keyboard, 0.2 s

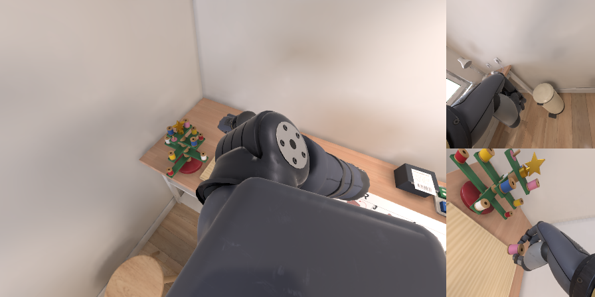R 33 569 524, 24 90 35, -82 0 57, 11, tips 15 29 124, 16 64 125, 6 45 62, -10 43 56, -22 42 51. L -405 668 -369, -25 97 -4, 96 26 10, 0, tips 21 -44 80, 18 -48 125, 6 -43 74, -10 -40 66, -22 -39 60. Base. Head -71 52. Camera 786, 0 79 61, 100 0 0

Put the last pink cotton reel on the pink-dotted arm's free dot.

R> a38 r36 w4 q5 x11
